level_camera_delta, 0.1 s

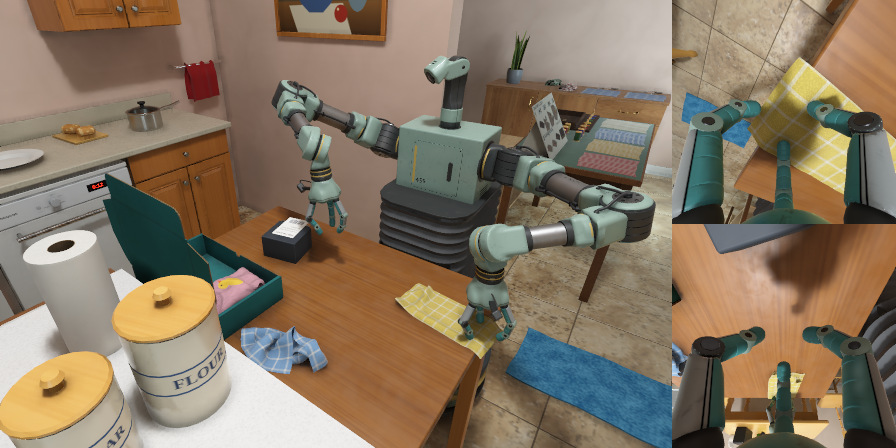R -25 579 996, 14 98 -11, 92 -8 38, 49, tips 0 -33 147, 28 16 146, -28 16 146. L 344 692 694, 7 100 -5, -92 4 -38, 60, tips 0 38 146, 33 -19 147, -33 -19 147. Base. Camera 710, -1 50 87, 100 1 0

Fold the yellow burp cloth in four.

R500500500500500500501t500500500i500500500m500500500 L508500495500500500501t500500500i500500500m499500500 B500500500
